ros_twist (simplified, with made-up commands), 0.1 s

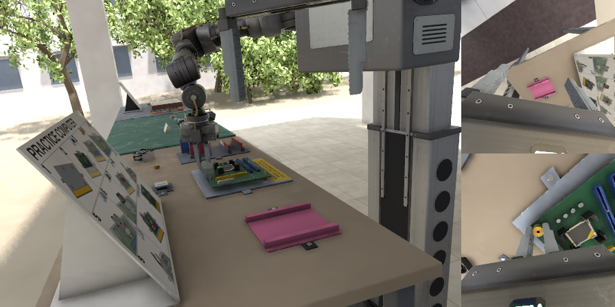R 411 -308 38, 0 0 -100, -82 57 0, 19. L 511 369 304, 0 0 -100, 69 -73 0, 110. Base. Camera 704 664 334, -36 -90 -26, -91 40 -11

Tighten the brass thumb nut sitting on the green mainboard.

right_twist: {linear: {x: -0.004, y: 0.001, z: -0.001}, angular: {x: -0.01, y: -0.04, z: -2.21}}
right_gripper: {position: 0.013}
left_twist: {linear: {x: 0.000, y: 0.000, z: 0.000}, angular: {x: 0.00, y: 0.00, z: 0.00}}
left_gripper: {position: 0.110}
cmd_vel: {linear: {x: 0.000, y: 0.000}, angular: {z: 0.00}}
